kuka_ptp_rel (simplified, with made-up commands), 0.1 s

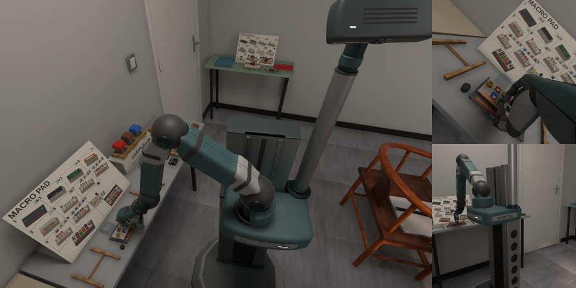R joints 90 44 122 -26 3, 76 -511 780, 3 -6 -100, -4 -100 6, 6, tips 18 32 107, 18 62 108, 6 43 73. Torso joints 617. Base. Camera 520 -67 1691, -75 -11 -65, -15 99 1

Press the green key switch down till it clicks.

PTP_REL {A1 -0.09, A2 0.14, A3 -0.05, A4 -0.09, A5 0.07}
GRIP(5.4)
